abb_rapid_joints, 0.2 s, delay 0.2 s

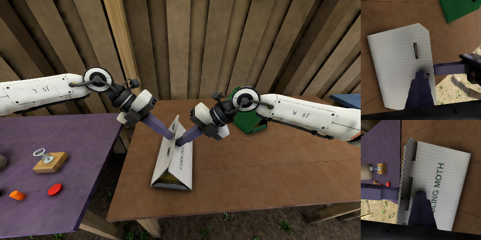R joints 88 31 -88 100 -72 54 -121, 441 58 116, -4 66 -75, 5 -75 -66, 0. L joints 98 58 -95 111 -59 57 -131, 440 97 150, 5 -66 -75, 5 -75 66, 0. Torso joints 290. Base. Head 9 40. Camera 154 13 469, 76 11 -64, 15 -99 0
T_ROB_R: MoveAbsJ [87.7,31.3,-87.9,100.4,-72.0,54.1,-121.0], vmax, fine, tool0;
T_ROB_R: g_MoveTo 0.0;
T_ROB_L: MoveAbsJ [98.5,57.9,-94.8,110.7,-59.4,57.1,-130.9], vmax, fine, tool0;
T_ROB_L: g_MoveTo 0.0;
Set_torso [290.3];
Set_base [0.0,0.0,0.0];
Set_head [8.6,40.0];

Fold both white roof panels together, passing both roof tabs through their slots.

T_ROB_R: MoveAbsJ [87.8,31.7,-87.7,100.5,-71.7,54.4,-121.2], vmax, fine, tool0;
T_ROB_L: MoveAbsJ [98.0,56.8,-95.1,110.8,-60.3,56.0,-129.9], vmax, fine, tool0;
